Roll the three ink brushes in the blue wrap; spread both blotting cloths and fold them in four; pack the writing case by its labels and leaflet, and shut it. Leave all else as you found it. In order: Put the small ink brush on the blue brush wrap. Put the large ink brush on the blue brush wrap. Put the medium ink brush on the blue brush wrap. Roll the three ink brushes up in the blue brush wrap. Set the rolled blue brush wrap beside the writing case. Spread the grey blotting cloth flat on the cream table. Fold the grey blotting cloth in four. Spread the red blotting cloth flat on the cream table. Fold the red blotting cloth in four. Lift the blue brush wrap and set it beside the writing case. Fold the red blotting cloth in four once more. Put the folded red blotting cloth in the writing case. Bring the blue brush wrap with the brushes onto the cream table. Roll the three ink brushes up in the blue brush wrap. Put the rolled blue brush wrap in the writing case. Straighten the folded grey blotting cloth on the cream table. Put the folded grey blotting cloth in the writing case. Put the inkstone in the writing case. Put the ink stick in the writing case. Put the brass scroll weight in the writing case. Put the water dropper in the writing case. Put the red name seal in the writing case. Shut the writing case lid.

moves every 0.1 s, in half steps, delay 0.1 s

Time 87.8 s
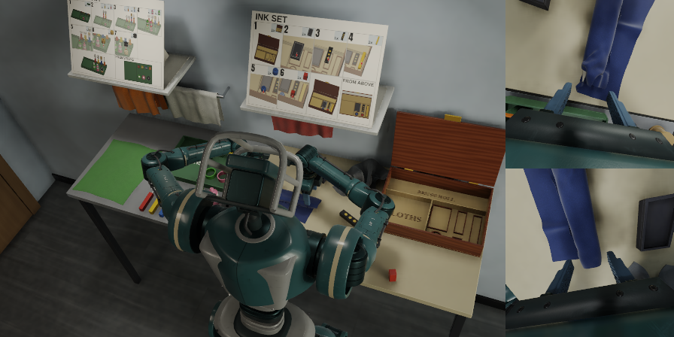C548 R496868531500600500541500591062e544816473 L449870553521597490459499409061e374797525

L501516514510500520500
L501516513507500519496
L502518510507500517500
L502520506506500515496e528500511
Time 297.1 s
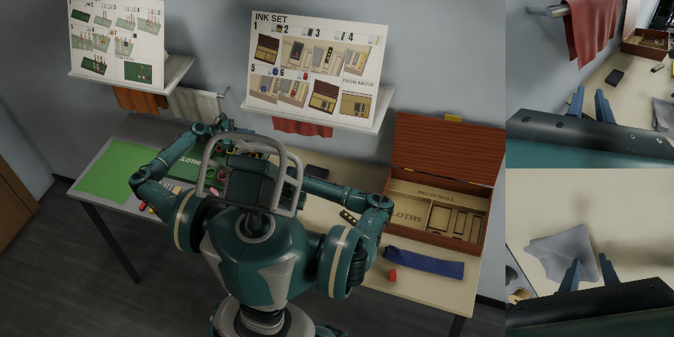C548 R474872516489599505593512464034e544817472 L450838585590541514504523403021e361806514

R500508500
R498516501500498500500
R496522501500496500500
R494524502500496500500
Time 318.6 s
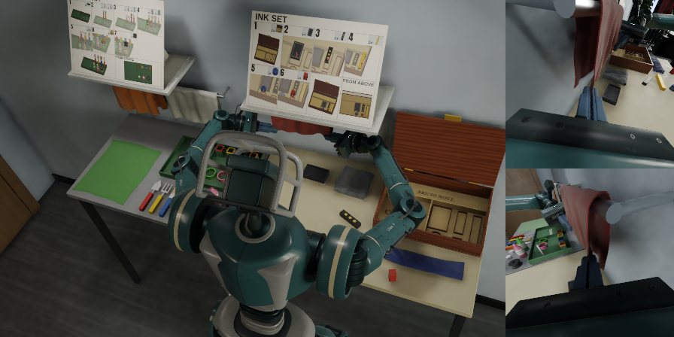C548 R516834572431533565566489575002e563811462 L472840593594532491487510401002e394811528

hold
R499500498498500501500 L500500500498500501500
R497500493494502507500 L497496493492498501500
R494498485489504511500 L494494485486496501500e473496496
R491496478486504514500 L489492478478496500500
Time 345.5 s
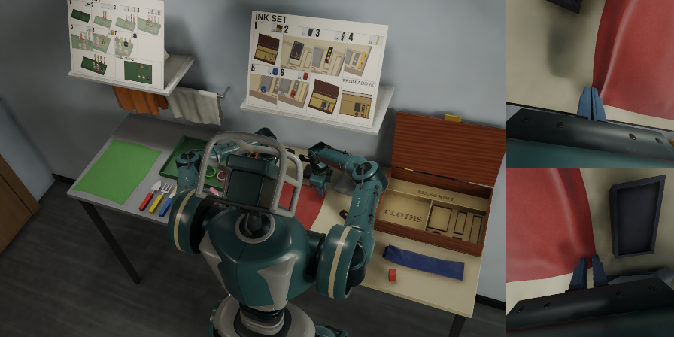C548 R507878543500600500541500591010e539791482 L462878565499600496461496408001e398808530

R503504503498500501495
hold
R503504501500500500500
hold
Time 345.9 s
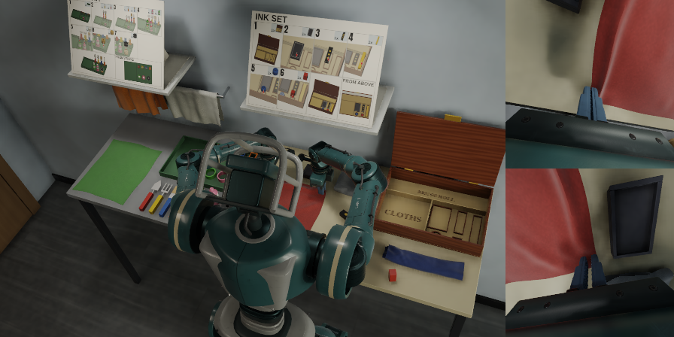C548 R507878543500600500541501591008e539791483 L462878565499600496461496408001e398808530

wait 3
R502504499
R502502499
L500500500502500499500
R502500499
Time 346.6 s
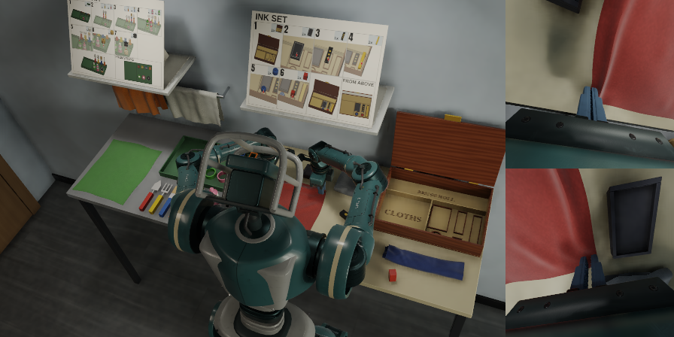C548 R507878544500600500541500591007e539791483 L462878565499600497461497408001e398808530

L500500500502500499500
R504500499
R505498502 L503498503502502499500
R507496506 L504498505
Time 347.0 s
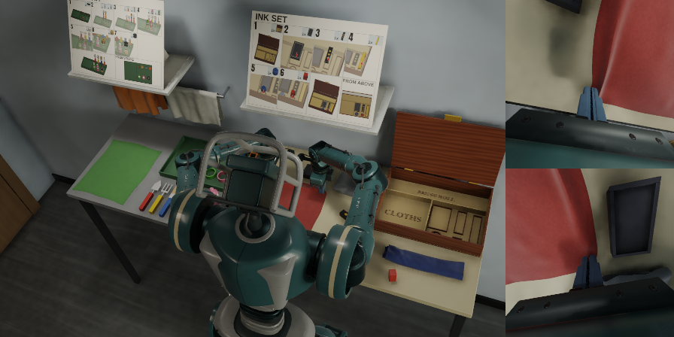C548 R508877544500600500541500591003e539791482 L462878565500600498460498408001e398808530

R508496510 L507496508502502499500
R509498512 L508496510
R508498510 L508496510502502499500
R506498509 L507498508
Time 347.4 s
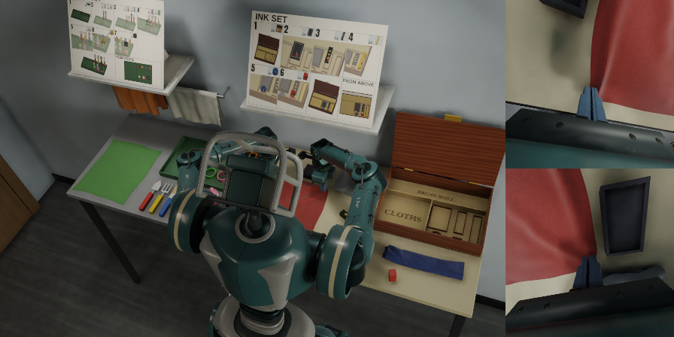C548 R510877546500600500541500591003e539792483 L463877567500600499459499409001e399807530

R504498505
hold
hold
R499490498504500499500 L497488499504500499500
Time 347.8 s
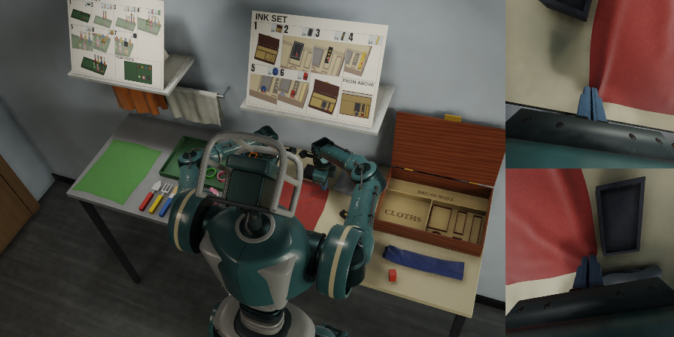C548 R510876546500600500541500591003e538792483 L464877567500600499459499409001e400807530

R499480496507500497500e514470499 L496478495509500496500
R497470493510500494500 L496468491511500496500e468480502
R496466489512500493500 L496464489513500495500
R495466487513500495500 L496462489513500495500
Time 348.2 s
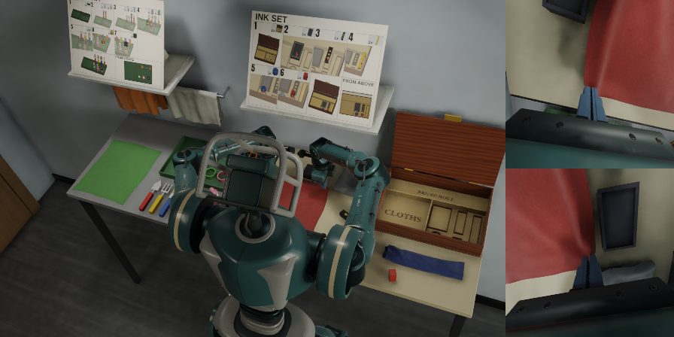C548 R509870544504600508541491591003e542784482 L463870565504600508459509409001e394804531

R495466487513500495500 L493464488513500495500
R492470486513500495500 L492468484510500494500
R493472483510500494500 L492472480510500494500
R491474478510500494500 L491474476511500496500
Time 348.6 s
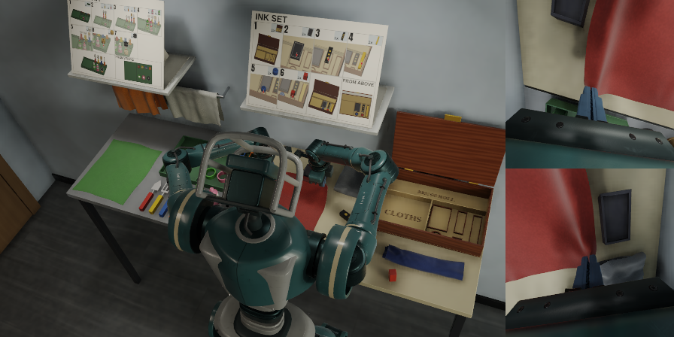C548 R508865542507598516540482590003e546776480 L462864562508599515460517410001e387802529

R490476474510500494500 L487474473513500495500
R488480470511500496500e503458492 L486476469511500496500
R486482471511500496500e502462493 L485480467511500496500
R486484469510500494500 L485484467511500496500
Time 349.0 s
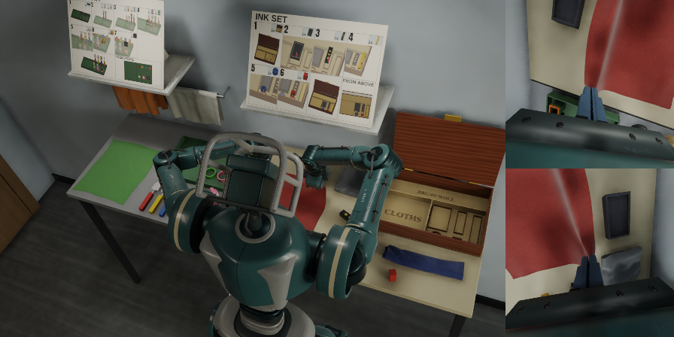C548 R506860536511596524540473588003e547768478 L459859556511596524460526412001e380800527

R486486469510500494500 L485488467510500494500
R487488466513500495500 L484490465510500494500
R486490465513500495500 L483490462511500496500
R484494463510500494500 L483492462511500496500
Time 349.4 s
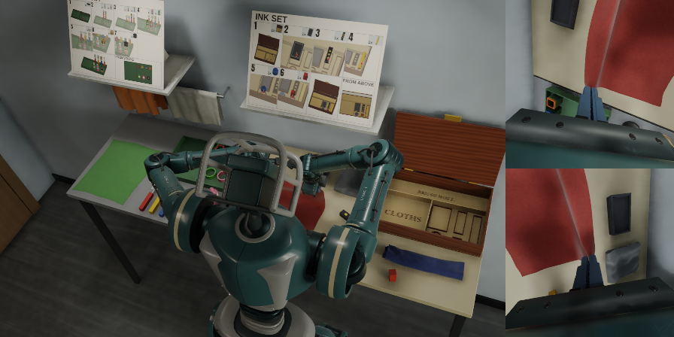C548 R503857529514593533538464585003e547763477 L456856549515594532462535415001e373800524

R484496463510500494500 L483496462511500496500
R484500463511500496500 L483500462511500496500
R486502465511500496500e484490504 L483504462511500496500
R486506465510500494500 L483508462513500495500
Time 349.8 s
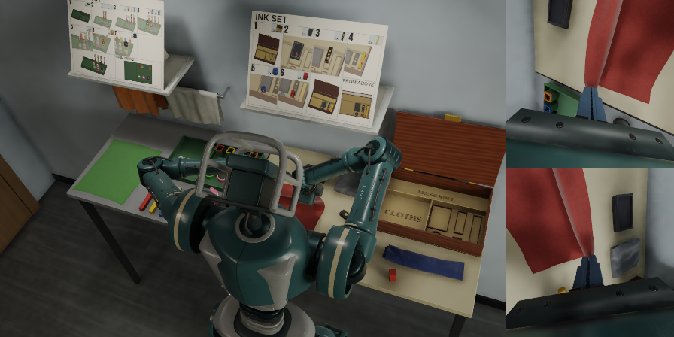C548 R499857521518590540537456582003e545761478 L452856541518590540463544418001e367800521

R484506465512500493500 L484510463513500495500
R484510465513500495500 L484510463510500494500
R487512466511500496500 L484512465510500494500
R488514468510500494500 L485514467513500495500
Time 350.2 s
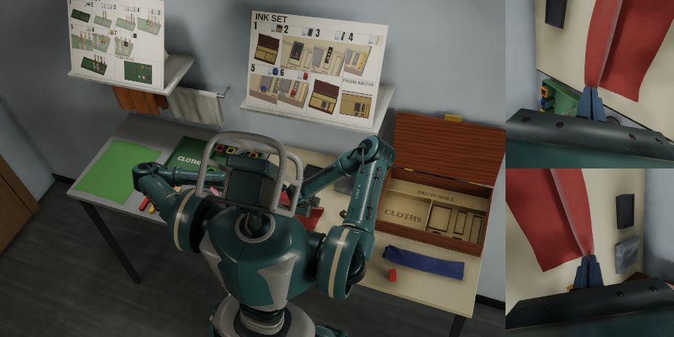C548 R496859514521585548535448578003e541762480 L449858533522585547465552422001e363802517

R486514471512500493500 L486518469513500495500
R486518471514500492500 L486522469513500495500
R489522472513500495500 L488524470513500495500
R491526476511502496500 L490524474510500494500
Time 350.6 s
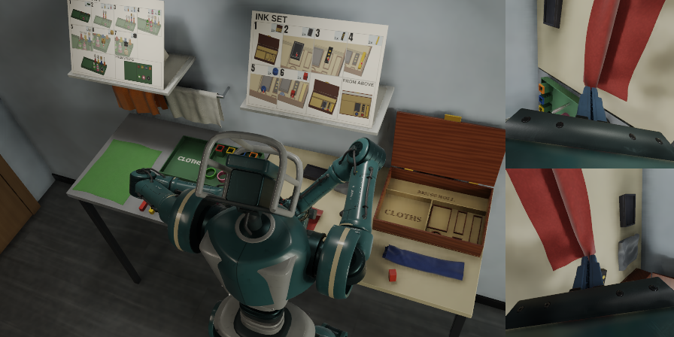C548 R493863508525579556532439572003e535767483 L446862527525579555467561428001e360806513

R492526480509502494500e477542513 L491526478509500494500
R493528483507500495500e495554508 L491532482507500497500
R495532487e508562503 L492534486e502514495
R496534489504500499500e511564502 L496536489504500499500
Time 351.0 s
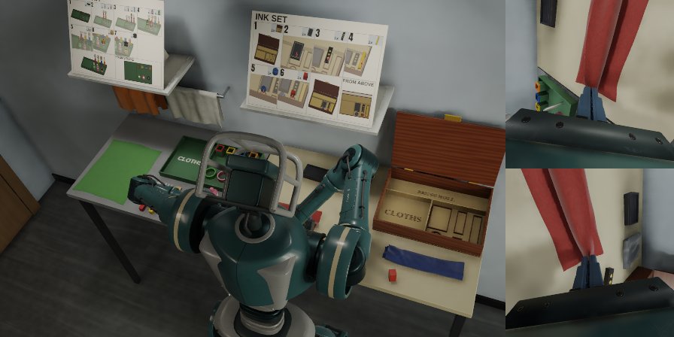C548 R492869505527576559531435569003e533778485 L444868523527576559469565431001e359809511

R496534491e509564496 L496536491
R496530491502500499500e511552496 L496534491502500499500
R498522494e507538495 L497524493
R499512496e503524497 L499514496
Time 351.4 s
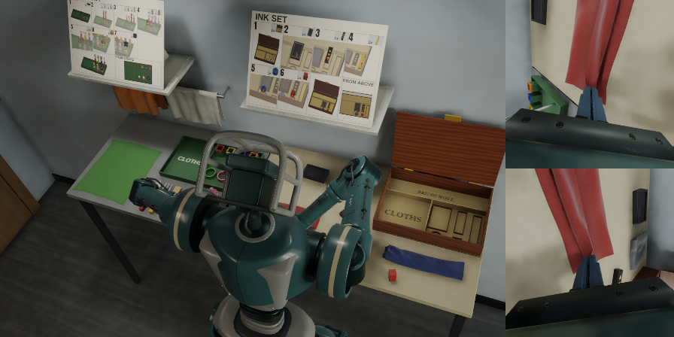C548 R491875503528575561531433568003e535789484 L444875521528575561469567432001e360812510

hold
R500500500 L500500500
hold
hold
R501502502 L499502503
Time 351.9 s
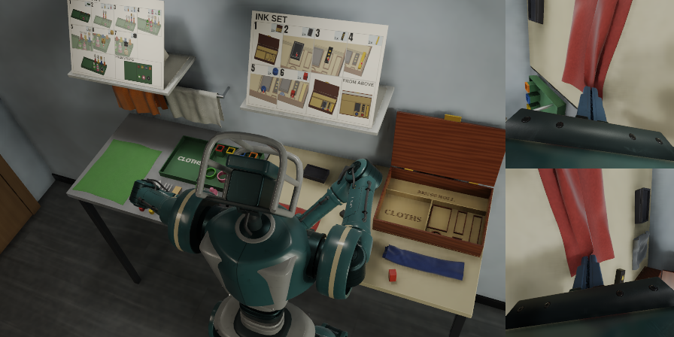C548 R491875503527575561531433568003e535790484 L443875521528575560469567432001e360813510

L501502504
R499502503 L501502504
R499502503500500500504 L501502504500500500510
R499502503 L501502502500500500506
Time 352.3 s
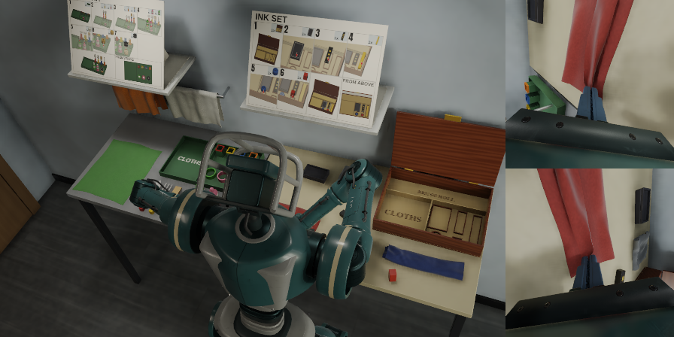C548 R491875503527575561531433568003e535790484 L444876521528575560469566432003e360813510

R499500503500500500508 L501500502500500500507
R501498502 L501498502
R500498500500500500506 L501496502500500500511
R500498500 L500496500
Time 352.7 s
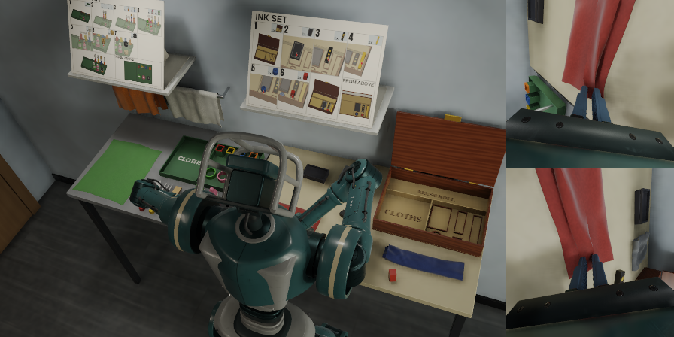C548 R491875504528574561531433568016e535789484 L444875522528575560469567432016e360812510

R499498498500500500503 L499496498
R498492494496500501500 L498492494496500501500
R496486489493500503500 L496486491493500503504
R495482487487500505500 L494480490489500504500
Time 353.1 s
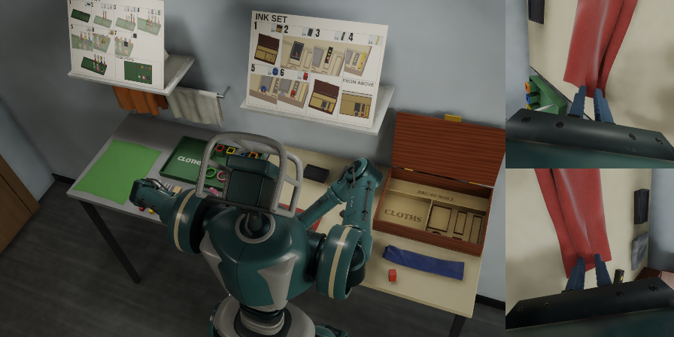C548 R491873502527576559531435569019e536788484 L443874521527577558469564430021e359811510

R496478489484500508504 L494478491486498508500
R502474495480502510500 L500476496480498508500
R512470497477506513500 L504472500475496508504
R520468501476508516500 L509470507471492507500
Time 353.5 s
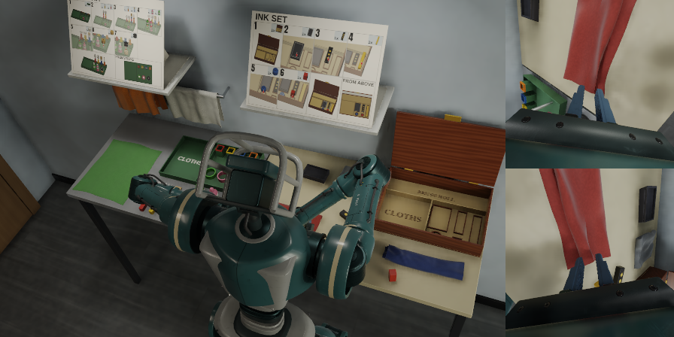C548 R492867501521587545538450578023e543782482 L443868520521586546467550420025e360807512

R524466501475510518504e559460469 L510470509471490507500
R522470502479510517500e549464470 L510474509472490506500
R518476502484508513500 L507480506479492506500
R509488501 L505488502e511486513
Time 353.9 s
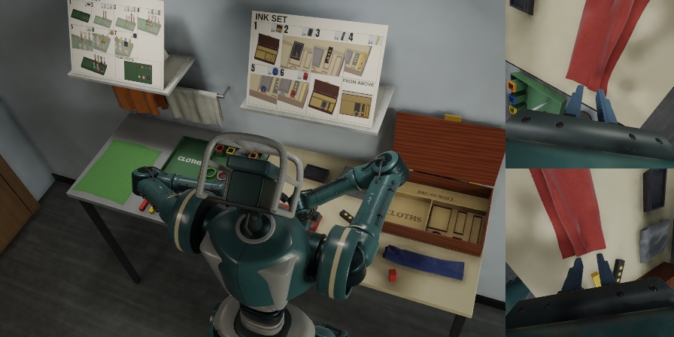C548 R495862501515593533547464581027e554775476 L445863522515593532471535411025e363804517

R503496501496502501500 L502496499496498501500e506492504
hold
R500502500
hold
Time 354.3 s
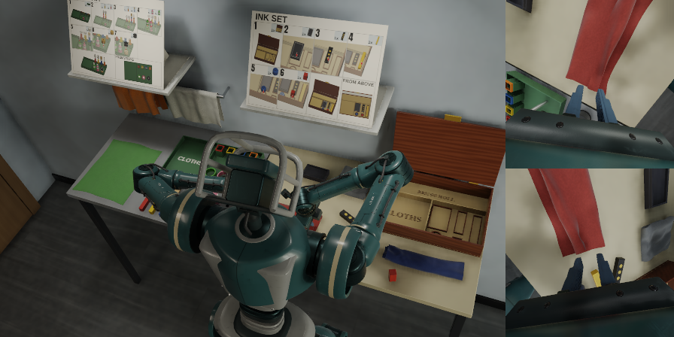C548 R496862501514594531548466581027e554775475 L445863521514594531471534410025e364803517

hold
R502500499
R502502499
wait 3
R499502509493496503494 L506504509493502505496
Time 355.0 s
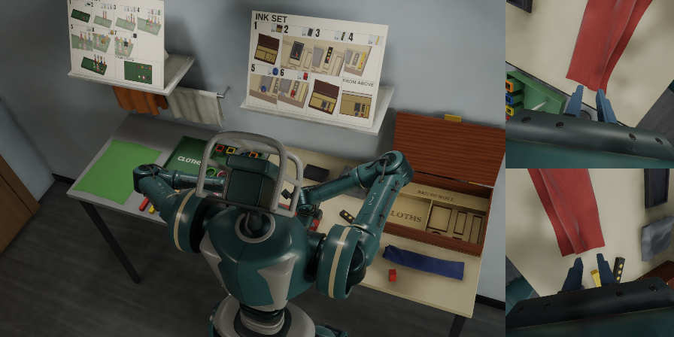C548 R496862501514594531548466581027e554775475 L445863521514594531471534410025e364803517

R497506520483494507487 L511508517486506508489
R496512529478492509500 L517510526479508512500
R493514531476490509495 L519512527477510513496
R492514529476492509500 L518512525477508511500
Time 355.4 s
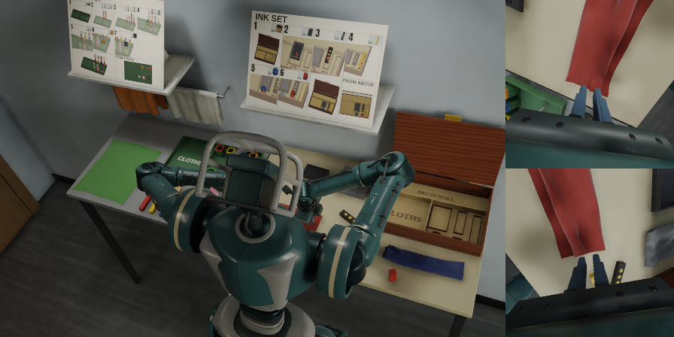C548 R496864505509598520545478586010e555776475 L448864525509598520465522409010e369803521

R493514526478494509500 L517514521478506511500
R495518521481494507500 L514516518482506509500
R496520517484496508493 L512520515483504507491
R494524513486498508500 L509522512485502506500
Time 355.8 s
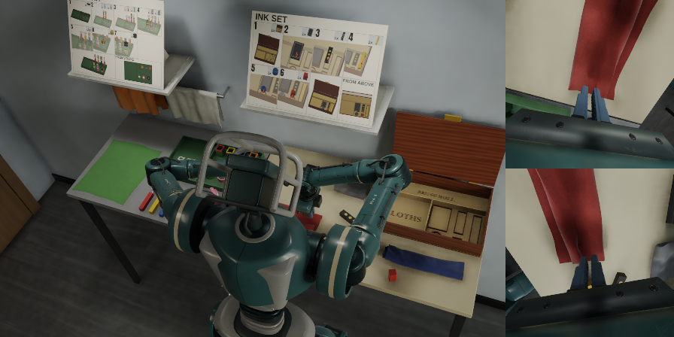C548 R494867511503600505542494591003e554781476 L451868529502600505460505409005e376804524

R494524513488498507500 L508524510487502505500
R495522510489498504500 L506522509491502504500
R498516507493500503500 L503516507493500503500
R500508504496500501500 L501508502
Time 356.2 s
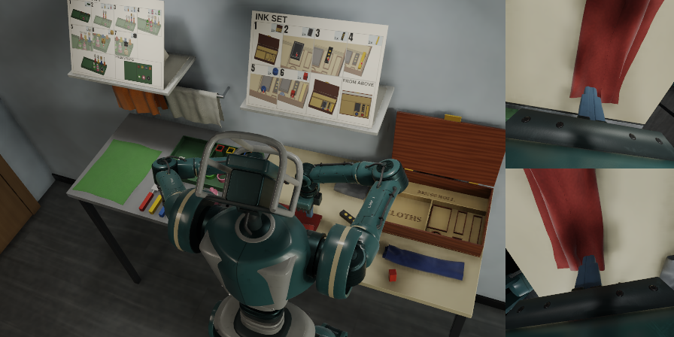C548 R493872513498600496541505591000e552786477 L452872531499600496459496409000e379806525

hold
L500500500
hold
hold
hold
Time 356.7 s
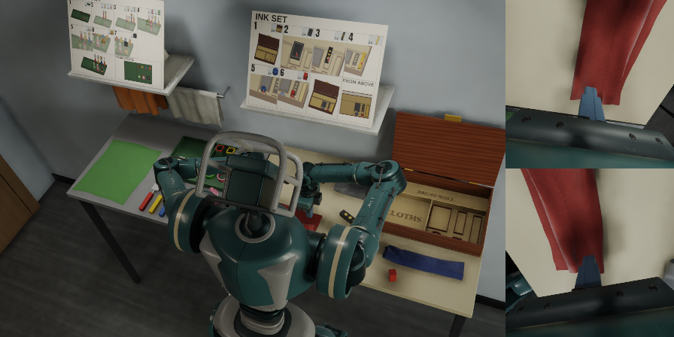C548 R493872513498600495541506591000e551786477 L452873532498600495459495409000e379806525

hold
hold
R500498500
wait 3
R499508498 L500508500
R499516498 L499514498
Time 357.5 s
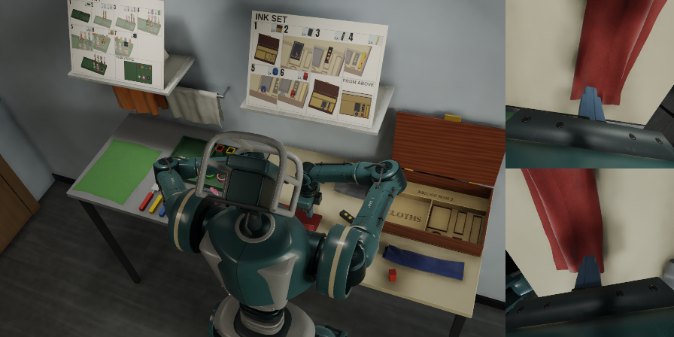C548 R493872513498600495541505591000e551786477 L452873532498600495459495409000e380806525

R499522498 L499520498
R499522498 L499522498
R499520496 L499520498
R499516498 L499514498
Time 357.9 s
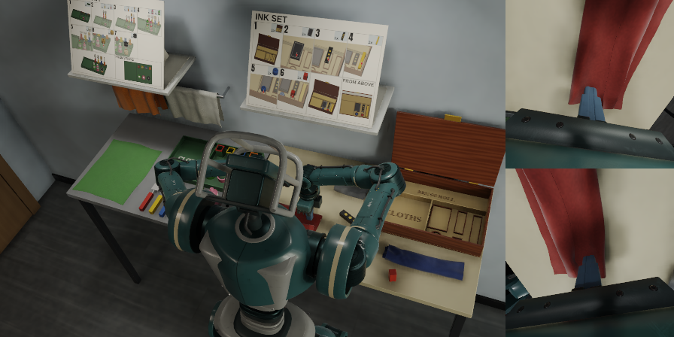C548 R493877513498600495541506591000e551789477 L452877531498600495459495409000e380808525

L500508500
hold
R500500500
hold
R499500498500500500517 L499502498500500500517
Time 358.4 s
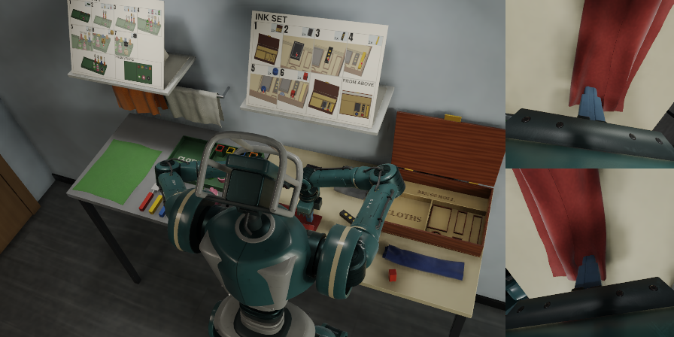C548 R493878512498600495541505591000e551790477 L452878531498600495459495409000e380809525

R497500493 L497502493
R495500487500500500526 L494502485500500500526
R494500485 L492502486
R496500489500500500518e497490503 L493502488498500501519
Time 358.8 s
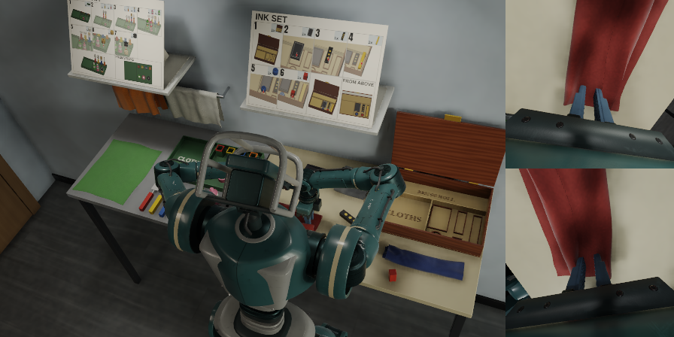C548 R492878510498600495541505591026e551790477 L451878529498600495459495409025e379809524

R496500491e499492503 L494502490e496494501
R496500491500500500510 L496502491500500500510
R496500489 L496502489
R494502490500500500509 L496502489498500501510
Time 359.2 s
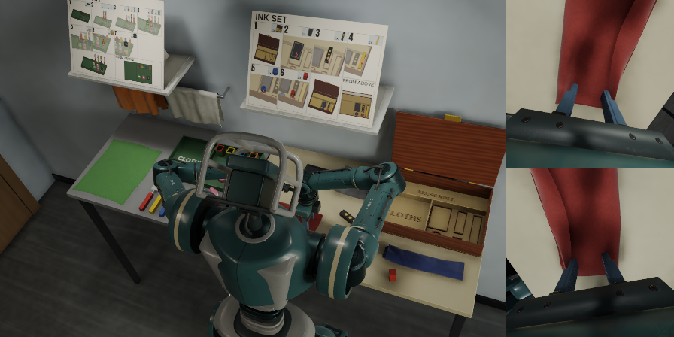C548 R491878508498600495541505591045e551789477 L450878527498600496459495409044e378808524

R494500490 L494502490498500501500
R494500491500500500510 L494502490500500500510
R496500491 L494502490
R496500491498500501510 L496502489498500501510
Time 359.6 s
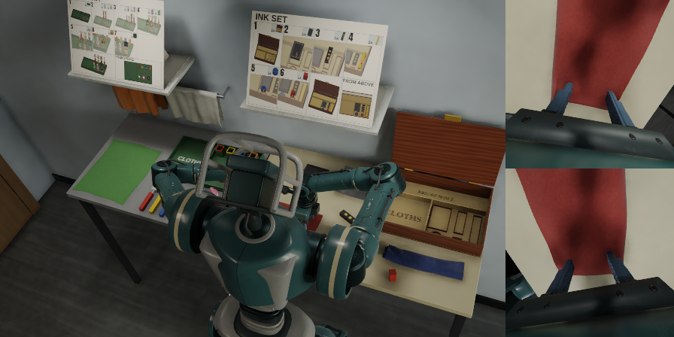C548 R490878506498600496541505591063e551789477 L449878525498600496459495409062e377808524

R496500491 L496502489
R496500491500500500509 L496502489498500501509
R496502489 L494502490
R496502491500500500510 L494502491500500500510
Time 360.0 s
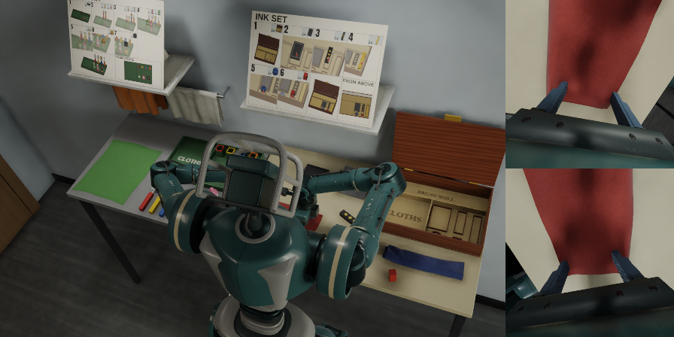C548 R489878504498600496541505591080e551788477 L448878523498600495459495409080e376808523

R494500490 L496502489
R494500491500500500510 L496502491498500501510
R494500491 L496502489
R496500491 L494502491
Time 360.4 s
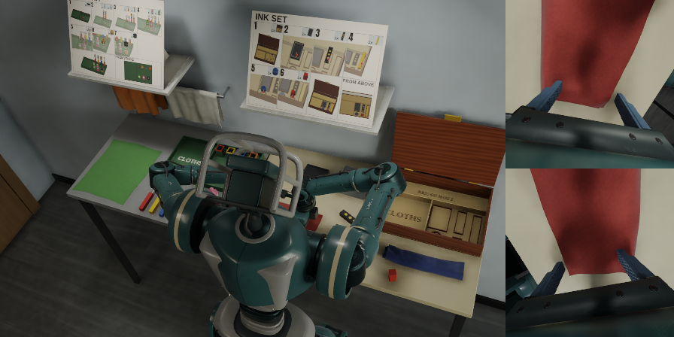C548 R488877502498600496541505591098e551788477 L448878521498600495459495409098e375808523

L495502493
hold
hold
hold
R502488499 L499488498500498500496
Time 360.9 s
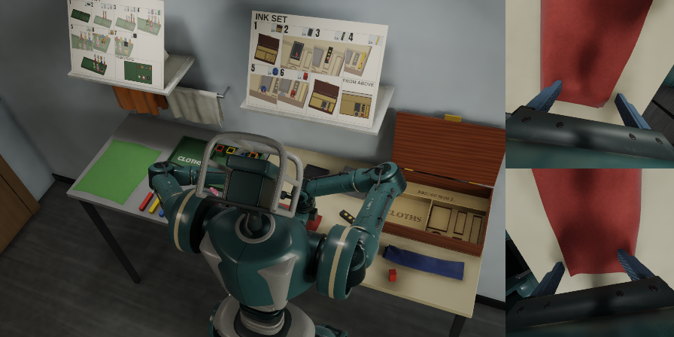C548 R488877501498600496541505591098e551788477 L447878520498600495459495409098e374808522

R502474499 L501472497500496500492
R504462499502500499500 L504462499502494499500
R507460495 L506464498502494499495
R513464495502500499500e514470492 L507472497502492499500
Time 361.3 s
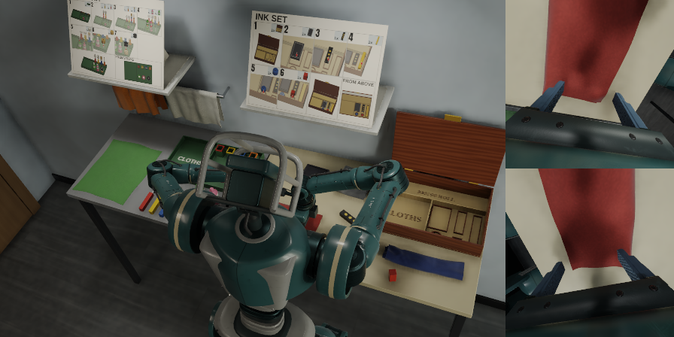C548 R489871501498600496541504591098e553784476 L448871520499600496462496408085e374806523

R519466493502500499497e517468489 L510480498502490499495e504494505
R531468486 L516484496503486501500
R541468480502500499496 L519486493501482502495
R553466475 L525486492503478501500
